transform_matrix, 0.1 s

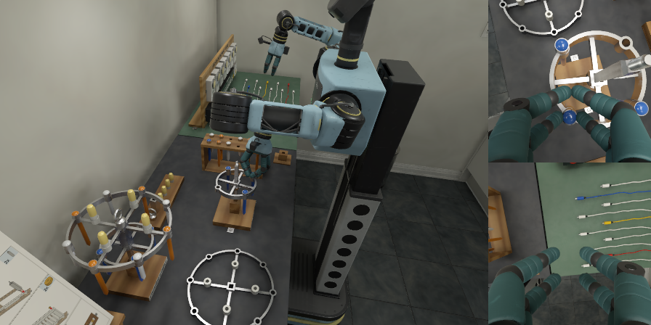R 302 -442 351, 20 -2 -98, -10 -100 0, 22, tips 18 -19 131, 19 19 131, -19 19 131, -19 -19 131. L 292 122 190, 14 39 -91, 96 -26 3, 0, tips 19 9 128, 19 -6 127, -19 -15 130, -19 16 130. Base. Camera 215 909 854, 11 -78 -61, -98 -17 4
right matrix: 0.975 -0.099 0.197 0.302 -0.097 -0.995 -0.019 -0.442 0.198 -0.001 -0.980 0.351; gripper: 0.022; thumb: 0.018 -0.019 0.131; index: 0.019 0.019 0.131; middle: -0.019 0.019 0.131; ring: -0.019 -0.019 0.131
left matrix: 0.226 0.964 0.136 0.292 0.882 -0.262 0.391 0.122 0.413 0.031 -0.910 0.190; gripper: 0.000; thumb: 0.019 0.009 0.128; index: 0.019 -0.006 0.127; middle: -0.019 -0.015 0.130; ring: -0.019 0.016 0.130
base: 0.000 0.000 0.000

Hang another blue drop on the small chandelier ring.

left matrix: 0.227 0.964 0.136 0.292 0.883 -0.263 0.390 0.122 0.412 0.031 -0.911 0.190; gripper: 0.008; thumb: 0.019 0.016 0.130; index: 0.019 -0.014 0.130; middle: -0.019 -0.013 0.129; ring: -0.019 0.014 0.129
